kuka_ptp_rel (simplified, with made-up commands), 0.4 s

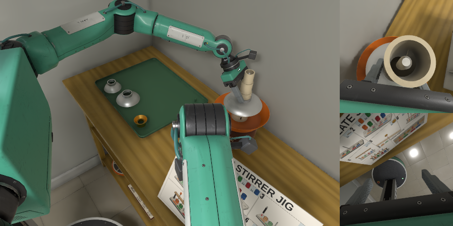R joints 98 50 -83 124 -78 98 -106, 460 -199 353, 0 0 -100, 0 -100 0, 110. L joints 91 33 -106 65 -66 45 -32, 813 189 213, 35 -46 -82, -81 -59 -2, 57. Torso joints 757. Camera 332 -462 878, 19 68 -71, 96 -29 -2

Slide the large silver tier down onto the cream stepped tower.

L: PTP_REL {A1 -0.96, A2 -0.23, A3 0.11, A4 -0.51, A5 -0.11, A6 -0.58, A7 -0.49}
L: GRIP(47.6)
